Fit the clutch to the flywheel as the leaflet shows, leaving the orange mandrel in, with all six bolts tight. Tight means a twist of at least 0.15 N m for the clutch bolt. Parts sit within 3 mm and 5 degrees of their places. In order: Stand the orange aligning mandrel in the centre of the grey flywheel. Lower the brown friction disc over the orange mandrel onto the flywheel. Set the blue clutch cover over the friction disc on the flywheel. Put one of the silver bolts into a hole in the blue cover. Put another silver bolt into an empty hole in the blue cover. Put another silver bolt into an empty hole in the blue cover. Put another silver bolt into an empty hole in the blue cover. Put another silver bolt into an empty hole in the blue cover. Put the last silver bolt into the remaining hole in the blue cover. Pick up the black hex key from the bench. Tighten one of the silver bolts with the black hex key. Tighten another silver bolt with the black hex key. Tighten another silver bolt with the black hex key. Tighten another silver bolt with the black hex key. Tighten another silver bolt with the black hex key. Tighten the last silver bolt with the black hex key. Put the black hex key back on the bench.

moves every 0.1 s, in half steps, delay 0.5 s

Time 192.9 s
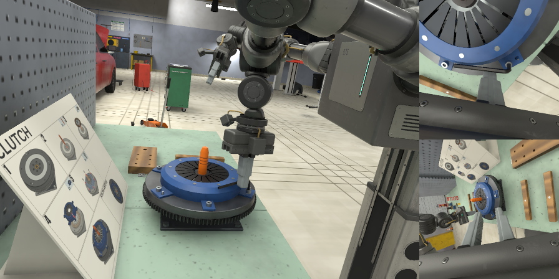C516 R501523513475558423485576563024e576484598 L524572404497599490592507539000e518473358

L563502432494506468500
L515502412478506478500
L472502412470508491500
L431498443471508509500e501470518
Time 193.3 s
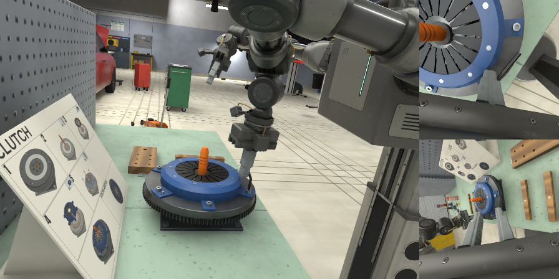C516 R501523513475558423485577563024e576484598 L531572419493599508593503537000e516475364

L410496484478506522500e494468548
L415496536491506530500e487482565
L442496571508506531500e487498561
L490500591524506522500e489512541
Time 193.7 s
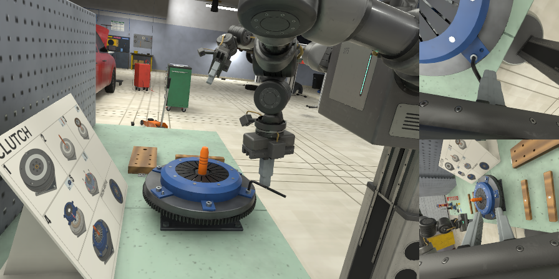C516 R501523513475558423485576563024e576484598 L539573406510599501594490533000e519477352

L536500585532506507500e495518515
L572502550528506489500
L591502510520506478500
L582502461505506471500
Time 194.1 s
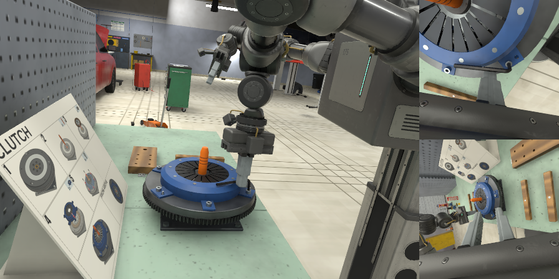C516 R501523513475558423485576563024e576484598 L524572405496599490595507529000e518472359

L558502429493506473500
L518502428484504491500
L488502443484502511500
L473500464489500516500
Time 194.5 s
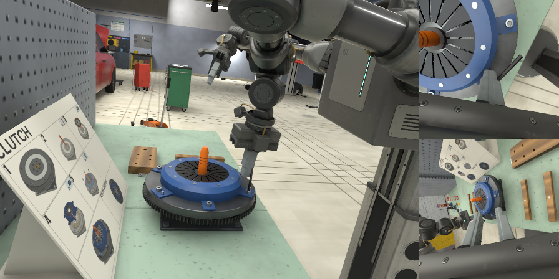C516 R501523513475558423485577563024e576484598 L532572419494599508596503526000e516475363

L471500475494500509500e504488489
L470498479e507490482
L470498481e507492481
L477498484e505494485
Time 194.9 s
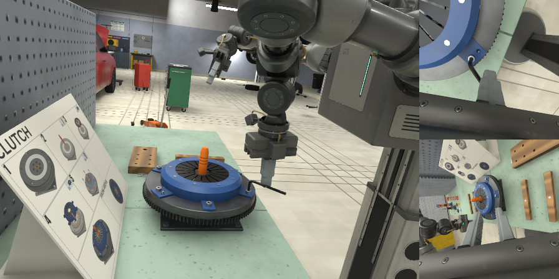C516 R501523513475558423485576563024e576484598 L540573407506600504597493524000e519478353

Le503494493
hold
hold
hold
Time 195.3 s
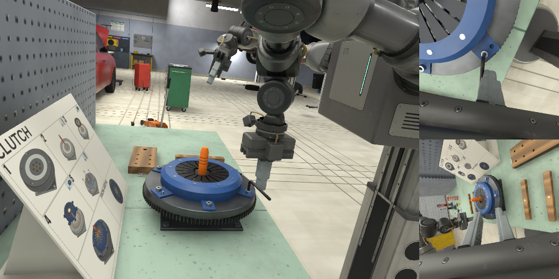C516 R502523514475558423485577562024e576484598 L536573404501600501597499523000e519476352

L508494497497498505517
L526488508
L523478516501496504500
L502474520502494502500
L473482521504492501500
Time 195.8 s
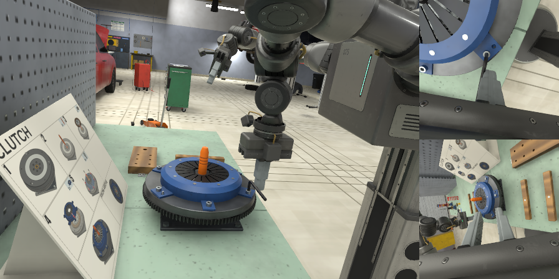C516 R502523514475558423485577562024e576484598 L536573403502600501597498523000e520476350

L455498518504492501500
L461514511504494501500
L478522504
L494522501
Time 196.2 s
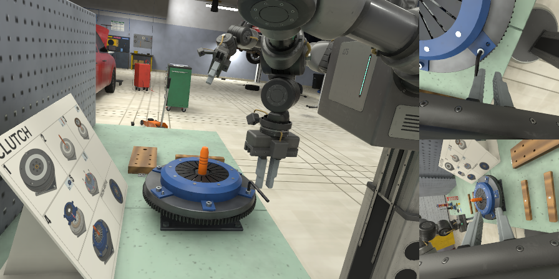C516 R501523513476559423485576563024e575484598 L539571404500600501597500524017e519474354

L500520502e496512509
hold
hold
hold
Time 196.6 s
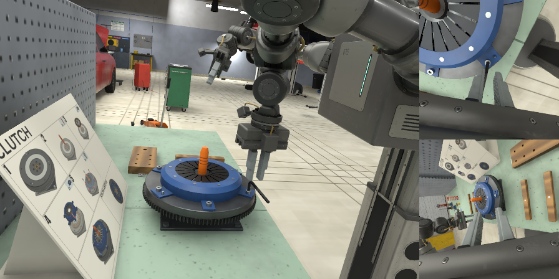C516 R501523513475558423485576563024e576484598 L533569408499600503596500529017e519474353

hold
L500500500
L500500500500500500483
hold
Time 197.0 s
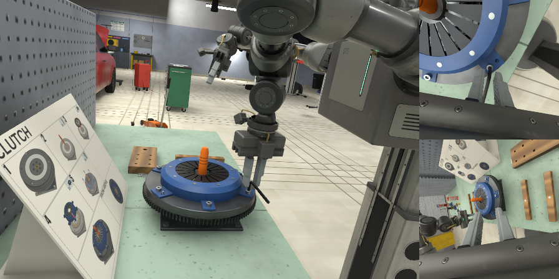C516 R501523513475558423485576563024e576484598 L532573408499600504596500529017e518476354

hold
hold
hold
hold
hold
